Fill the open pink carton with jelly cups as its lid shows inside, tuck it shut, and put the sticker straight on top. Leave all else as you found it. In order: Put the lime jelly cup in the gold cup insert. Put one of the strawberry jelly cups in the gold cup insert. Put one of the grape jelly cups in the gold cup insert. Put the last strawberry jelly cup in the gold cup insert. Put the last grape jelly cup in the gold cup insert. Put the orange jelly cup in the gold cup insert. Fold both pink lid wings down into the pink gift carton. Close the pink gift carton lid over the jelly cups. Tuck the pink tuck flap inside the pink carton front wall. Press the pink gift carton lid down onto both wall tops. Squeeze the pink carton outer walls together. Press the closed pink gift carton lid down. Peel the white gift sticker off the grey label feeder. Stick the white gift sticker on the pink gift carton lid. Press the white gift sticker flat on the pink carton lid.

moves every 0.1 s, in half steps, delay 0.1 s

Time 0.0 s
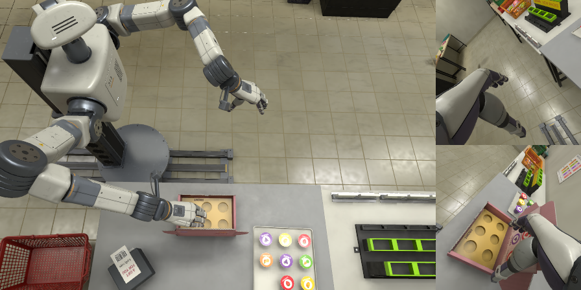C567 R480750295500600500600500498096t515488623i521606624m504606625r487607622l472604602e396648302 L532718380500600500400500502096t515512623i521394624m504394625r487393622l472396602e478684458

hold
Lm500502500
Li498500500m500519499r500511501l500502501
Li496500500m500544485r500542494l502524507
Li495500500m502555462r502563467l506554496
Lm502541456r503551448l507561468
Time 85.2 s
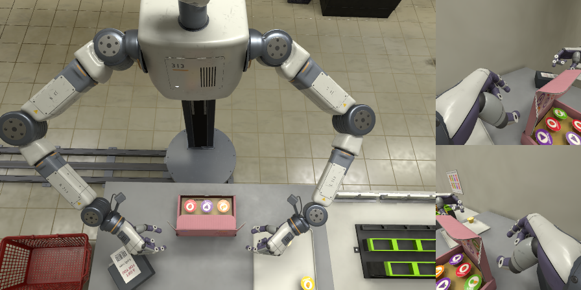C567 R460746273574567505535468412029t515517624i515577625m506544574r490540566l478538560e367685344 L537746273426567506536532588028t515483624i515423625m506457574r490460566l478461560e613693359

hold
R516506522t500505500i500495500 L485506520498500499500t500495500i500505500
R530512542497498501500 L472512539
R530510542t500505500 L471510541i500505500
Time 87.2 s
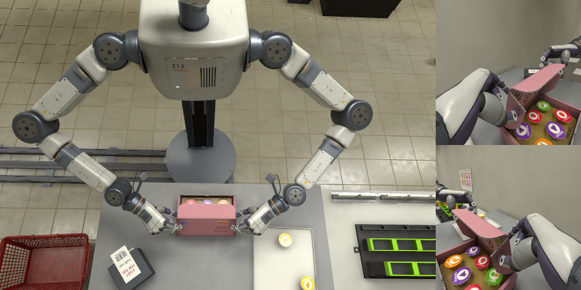C567 R474751289570572500541459419022t514520625i515571625m506544574r490540566l479539559e368698353 L523751289430571500542541581022t514480624i515429625m506457575r490460566l478461560e614697366

R503504505t502502500
Lt503498501
hold
Rt503501500
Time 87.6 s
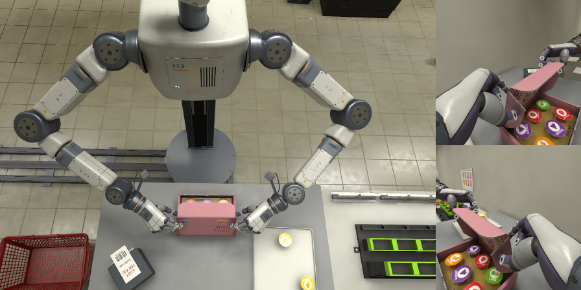C567 R474752290569572499542458419020t515522624i515571625m506544574r490540566l479539559e368699354 L523752290431572499543542580021t515479625i515429625m506457575r490460566l478461560e614698367

hold
hold
R502502501498500499500 L499502502
R503506509491500501500 L499506510492500497500t502499499
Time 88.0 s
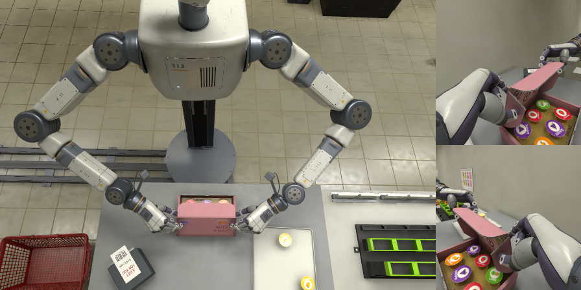C567 R474752290569572499542458419019t515523624i515571625m506544574r490540566l479539559e368699354 L523752290431572499543542580020t515478625i515429625m506457575r490460566l478461560e614698367

R504512518484500503500t502500500 L496512518484500497500
R506520525479500506500 L495518526479500495500
R504522527477500507500t502499500 L497522528477498494500
R501524528474504508500 L499524527475496494500
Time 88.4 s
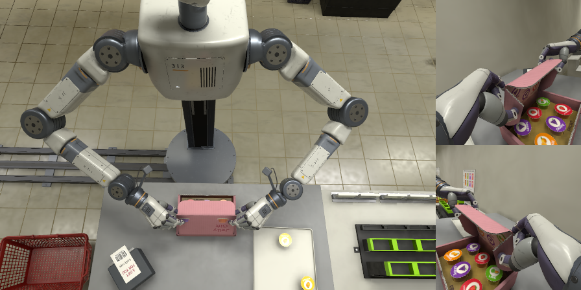C567 R474755293567573491544451425019t516523624i515571625m506544574r490540566l479539559e368704359 L523755293433574492544549575019t516477624i515429625m506457575r490460566l478461560e614702372

R501526528474506508500 L499526527475494494500t500498500i500502500m500500499r500500499l501500499
R499526527475510506500t500500501 L501528528473492493500t500494499i501507499m500500497r500500497l501500497
R497528527475510506500 L501528528473490493500
R497530527475508504500 L504530527474492495500m500500497r500500497l500500497
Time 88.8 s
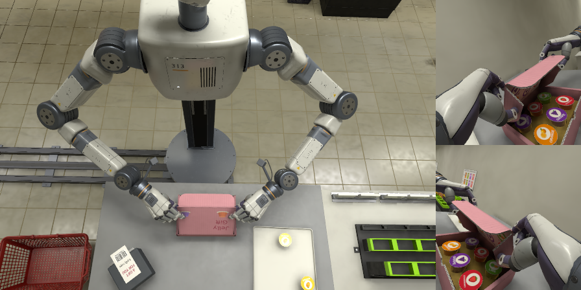C567 R474759298563574475543440432021t516521625i515571625m506544574r490540566l479539559e371716373 L523759298437574476544560567018t516475624i516429625m506457573r490460565l479461558e612710383

R498530525476504502500t500501500 L505532523478496497500m500500497r500500497l500500497
R496530520478500501500 L506532519479500499500i500506499m500500497r500500497
R494528517483500501500 L509530518483500501500t501497500i500505499m500500497r500500497l500499498
R492524512487500500500 L510524514487500500500t501498500i500504499m500500497r500499498
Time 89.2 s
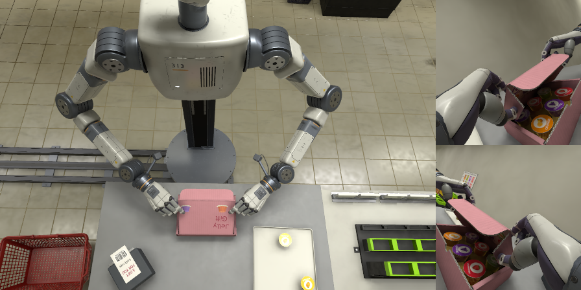C567 R473764302561570463543431442021t515522625i515572625m506544574r490540566l479539559e378725389 L524764302438570463543569558016t515474623i516429625m506457569r490460561l479461555e605720396

R491518508492500499500 L512520508492500499500t501500500i500502500m500499499
R494508504t500501499 Lr500499501l500500501
R497504501498502499500 L506506502498498499500t501501500i500501500m500500502
Lt500504501i500501500m500501507r500500502l500500502
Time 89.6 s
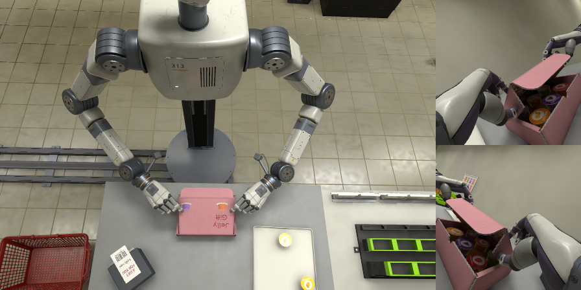C567 R471767304561568459543428445020t516523624i515572625m506544574r490540566l479539559e381728395 L525767303438568460543572554017t515474624i515428625m506456567r490459560l478460555e602724401

Lm500500506r500500502
Ri500498500 L501502498500500500500l500500502
Lr500500502
Li500503500m500500501l500500502
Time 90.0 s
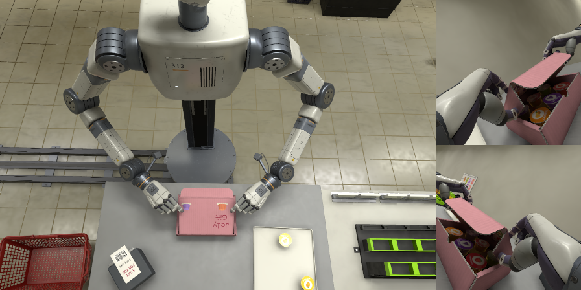C567 R471767304561568458542428445020t515523624i515572626m506544574r490540566l479539559e382729395 L525767303439568459543572554021t515478625i515427626m506456574r490459562l478460557e601724402

Li500504500r500500502
Lr500500502
R501500503i500498499 Li500504499
Ri500497499 Lr500501502l501501501
R500498500 Li500504499
R500498500
